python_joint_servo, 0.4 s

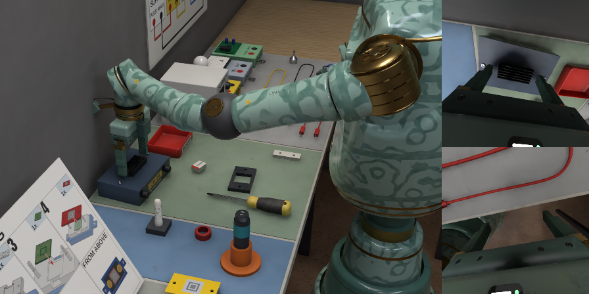R joints -28 -6 35 139 145 135 101, 148 -368 -8, 0 0 -100, 0 -100 0, 110. L joints 69 1 -52 41 81 -111 61, 603 97 67, 0 1 -100, -10 -99 -1, 92. Torso joints 359. Base. Camera 56 1288 900, 23 -82 -52, -96 -27 1
right.servo_j([-0.494, -0.103, 0.614, 2.422, 2.527, 2.362, 1.764])
right.gripper.move(0.110)
left.servo_j([1.206, 0.013, -0.907, 0.711, 1.409, -1.939, 1.056])
left.gripper.move(0.092)
torso.move(0.359)
base.move(0.000, 0.000, 0.000)

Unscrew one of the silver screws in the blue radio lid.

left.servo_j([1.201, 0.003, -0.913, 0.681, 1.385, -1.897, 1.026])
